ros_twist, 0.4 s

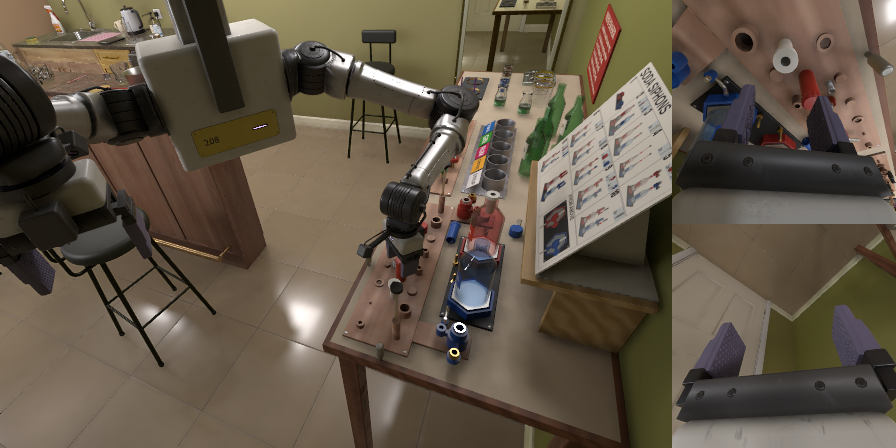R 567 -253 485, 0 0 -100, 0 100 0, 94. L 465 232 122, 0 1 -100, -100 9 0, 57. Base. Camera 957 -108 751, -71 27 -65, 43 89 -10

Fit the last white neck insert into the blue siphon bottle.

right_twist: {linear: {x: 0.000, y: 0.000, z: 0.000}, angular: {x: 0.00, y: 0.00, z: 0.00}}
right_gripper: {position: 0.094}
left_twist: {linear: {x: -0.001, y: -0.046, z: -0.073}, angular: {x: 0.00, y: 0.00, z: 0.00}}
left_gripper: {position: 0.057}
cmd_vel: {linear: {x: 0.000, y: 0.000}, angular: {z: 0.000}}
